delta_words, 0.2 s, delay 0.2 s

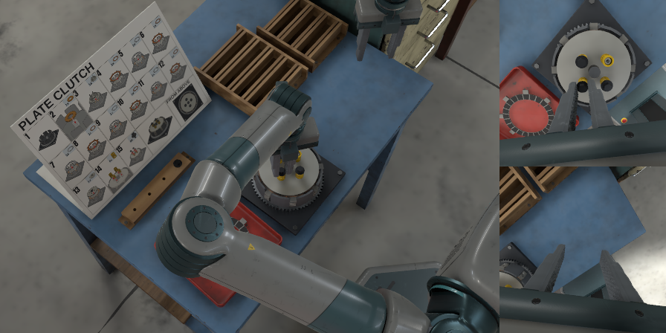R 288 1162 861, 0 100 0, 99 0 11, 60. L 74 1247 610, 0 100 0, 97 0 24, 18. Camera 2140, 0 90 44, 100 0 0

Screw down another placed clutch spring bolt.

R right 0 tipaway 0 L left 1 ccw 59
